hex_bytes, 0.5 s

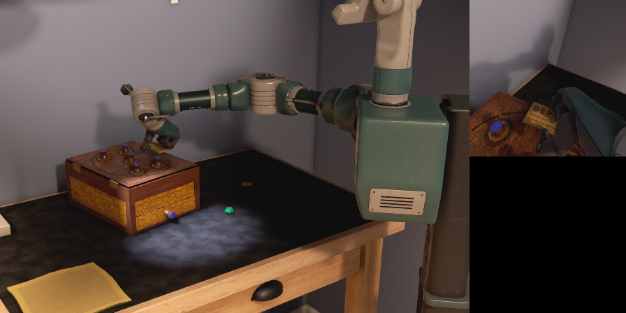R -227 596 1747, -31 90 32, 71 -1 71, 28, tips 16 18 107, 16 77 108, 6 45 63, -10 42 56, -22 42 51. Camera 759, 0 34 94, 100 0 0

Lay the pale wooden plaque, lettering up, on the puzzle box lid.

80C7FB8A580D7FA7E9DD680D806801800800800800800800800800800800800800
